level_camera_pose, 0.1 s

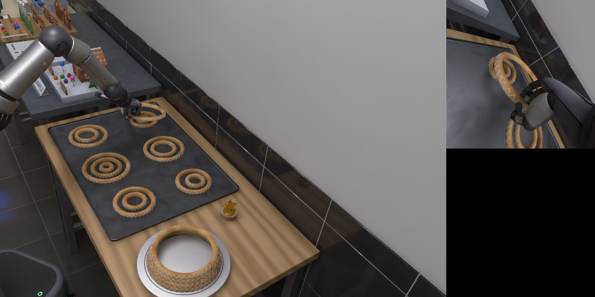R -288 913 1382, 0 100 0, 54 0 84, 3, tips 13 30 89, 15 53 92, 5 37 53, -8 36 47. Base. Camera 1022, 5 60 80, 100 -9 0
R428728596500600500554500584003t500500500i500500500m500500500r500500500 B500500500

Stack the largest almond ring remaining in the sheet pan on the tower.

R434724578500600500562500578000t503509495i503487492
